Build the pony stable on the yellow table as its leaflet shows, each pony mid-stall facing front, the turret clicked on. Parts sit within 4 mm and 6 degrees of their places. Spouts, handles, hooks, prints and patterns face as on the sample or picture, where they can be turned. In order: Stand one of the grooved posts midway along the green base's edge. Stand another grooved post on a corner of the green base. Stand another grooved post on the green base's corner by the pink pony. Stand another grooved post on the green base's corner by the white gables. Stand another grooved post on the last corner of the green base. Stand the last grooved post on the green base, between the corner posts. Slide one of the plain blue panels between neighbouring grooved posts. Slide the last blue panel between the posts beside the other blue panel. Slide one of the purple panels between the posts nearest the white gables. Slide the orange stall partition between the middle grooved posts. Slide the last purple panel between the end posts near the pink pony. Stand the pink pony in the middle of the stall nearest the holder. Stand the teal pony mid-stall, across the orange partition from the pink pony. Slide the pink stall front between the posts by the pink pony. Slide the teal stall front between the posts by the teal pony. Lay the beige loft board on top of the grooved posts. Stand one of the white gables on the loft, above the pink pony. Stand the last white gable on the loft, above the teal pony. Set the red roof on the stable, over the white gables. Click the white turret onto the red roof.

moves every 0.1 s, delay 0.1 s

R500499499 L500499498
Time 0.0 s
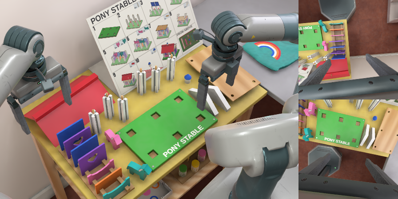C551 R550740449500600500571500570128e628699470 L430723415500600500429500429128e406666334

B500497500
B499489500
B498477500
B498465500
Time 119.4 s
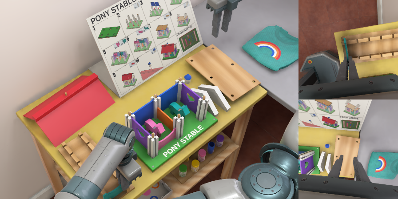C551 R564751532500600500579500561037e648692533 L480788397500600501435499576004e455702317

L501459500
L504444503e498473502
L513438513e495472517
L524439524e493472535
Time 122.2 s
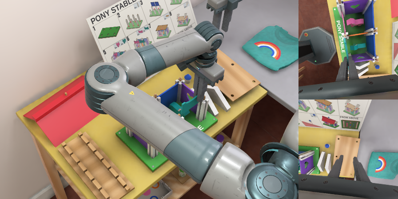C551 R564751532500600500579500561037e649692533 L540758460500600500434500575004e475683406

hold
hold
hold
L499499498
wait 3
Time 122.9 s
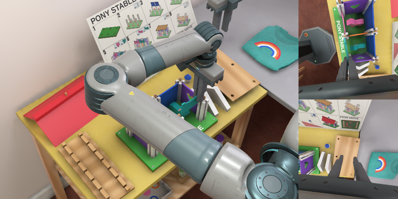C551 R564751532500600500579500561037e649692533 L540758460500600500434500575004e474684406

hold
L500502499500500499500
L500505500
L500509500
L501513499
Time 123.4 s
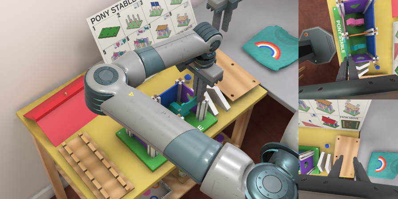C551 R564751532500600500579500561037e648692533 L540759460501600500434500575004e474684406

L501526499
L501541498
L500557498
L499564498501500500500
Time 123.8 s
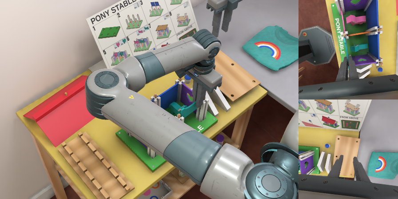C551 R564751532500600500579500561037e648692533 L540766461501600500434501575004e474689407

L500556499
L500542499
L501524499
hold
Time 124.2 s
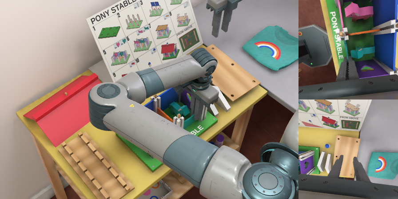C551 R564751532500600500579500561037e648692533 L540785461501600501434500575004e475701407

hold
L500501499
hold
hold
L500499499500500500500
